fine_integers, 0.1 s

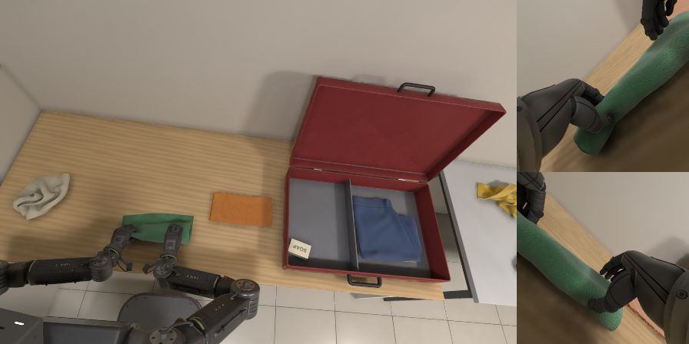R 426 -93 826, 43 4 -90, 90 8 43, 48, tips 12 9 104, 17 70 105, 3 69 105, -11 70 102, -23 72 92. L 418 68 810, 34 -3 -94, -94 9 -34, 10, tips 16 -30 103, 20 -54 106, 4 -53 106, -11 -50 102, -23 -47 92. Base. Camera 180 -328 1965, 45 -7 -89, 7 -99 12
42616,-9277,82579,18915,20632,4711,4751,1234,930,10418,1731,6951,10487,322,6932,10489,-1051,7011,10231,-2286,7223,9210,41810,6850,80995,-19386,21369,-3739,1042,1644,-3031,10321,1966,-5352,10588,355,-5315,10589,-1051,-5028,10211,-2312,-4695,9174,0,0,0

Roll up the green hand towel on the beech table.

42763,-9202,81822,18922,20638,4703,4739,1240,924,10419,1727,6970,10488,326,6938,10484,-1040,6943,10228,-2281,7218,9212,41816,6810,80915,-19383,21388,-3735,0,1706,-5823,8917,1700,-3366,9784,419,-4263,10148,-1022,-4682,10101,-2302,-4760,9169,-8,-2,0
